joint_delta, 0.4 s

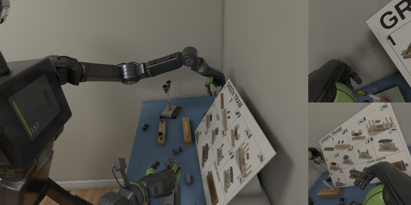R joints 39 46 -67 109 -141 12 -88, 462 -8 130, -5 94 -35, 100 5 0, 30, tips 15 24 124, 24 69 125, 6 69 126, -10 40 66, -21 39 59. L joints 60 39 -37 64 34 -70 25, 667 409 161, 3 7 -100, -96 -28 -5, 22, tips 15 -21 124, 15 -73 125, 6 -43 74, -9 -40 66, -21 -39 59. Torso joints 461. Base. Camera 571 -480 635, -20 85 -49, 98 14 -14

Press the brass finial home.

R500500500500500500500501t500500500i500500500m500500500r500500500l500500500 L514500502503503484495499t500499500i500500500m500500500r500500500l500500500 B500500500
